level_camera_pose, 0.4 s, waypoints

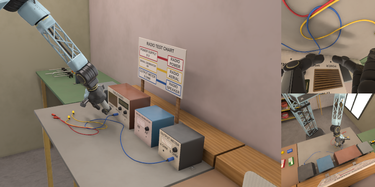R -200 610 1408, 18 88 44, -78 -15 61, 22, tips 0 -24 158, 30 125 157, 0 22 160, -30 125 157. Camera 680, 1 34 94, 100 -3 0
R450652602518588544422485561022t500500500i500500500m500500500r500500500

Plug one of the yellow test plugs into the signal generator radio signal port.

R429652603494588547402485516022m500501499
